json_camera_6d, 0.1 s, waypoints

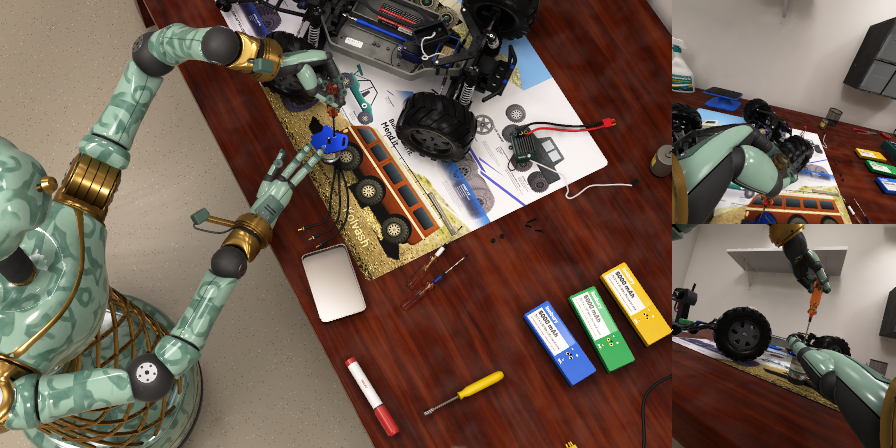R -97 -79 1824, 3 -44 90, 74 -59 -31, 25, tips 46 87 63, 23 119 83, 4 130 85. L 5 -187 1656, 58 77 28, -67 64 -37, 0, tips 13 -35 103, 15 -41 103, 6 -39 52. Camera 2443, -2 -36 -93
{"right": {"position": [-0.097, -0.079, 1.824], "rotation": [-0.666, -0.681, -0.304, 0.745, -0.589, -0.314], "gripper": 0.025, "thumb": [0.046, 0.087, 0.063], "index": [0.023, 0.119, 0.083], "middle": [0.004, 0.130, 0.085]}, "left": {"position": [0.005, -0.187, 1.656], "rotation": [0.461, -0.026, -0.887, -0.673, 0.642, -0.368], "gripper": 0.000, "thumb": [0.013, -0.035, 0.103], "index": [0.015, -0.041, 0.103], "middle": [0.006, -0.039, 0.052]}}

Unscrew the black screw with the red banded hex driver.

{"right": {"position": [-0.098, -0.079, 1.826], "rotation": [-0.659, -0.686, -0.309, 0.752, -0.588, -0.299], "gripper": 0.010, "thumb": [0.046, 0.087, 0.063], "index": [0.023, 0.121, 0.081], "middle": [0.000, 0.120, 0.094]}, "left": {"position": [0.006, -0.185, 1.661], "rotation": [0.466, -0.034, -0.884, -0.660, 0.653, -0.372], "gripper": 0.000, "thumb": [0.018, -0.067, 0.083], "index": [0.020, -0.017, 0.087], "middle": [0.005, -0.038, 0.053]}}
